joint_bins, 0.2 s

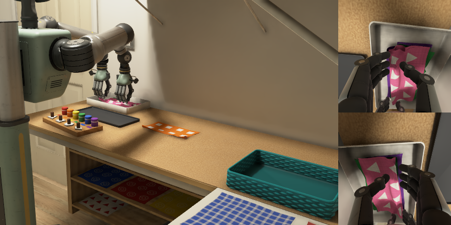R joints 103 -5 -123 54 -68 28 -25, 651 -11 844, 3 -1 -100, -100 7 -3, 21, tips 0 -21 145, 23 18 147, 0 18 147, -23 18 147. L joints 105 15 -123 67 -67 22 -41, 659 157 844, 3 0 -100, 100 -7 3, 21, tips 0 20 145, 23 -18 147, 0 -18 146, -23 -18 147. Torso joints 648. Base. Camera -978 -1274 1373, 82 50 -28, 52 -85 3

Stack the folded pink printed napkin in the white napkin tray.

130 128 128 128 126 130 127 43 128 128 128 128 128 128 128 128 128 128 128 128 130 128 128 127 126 130 127 42 128 128 128 128 128 128 128 128 128 128 128 128 128 128 128 128
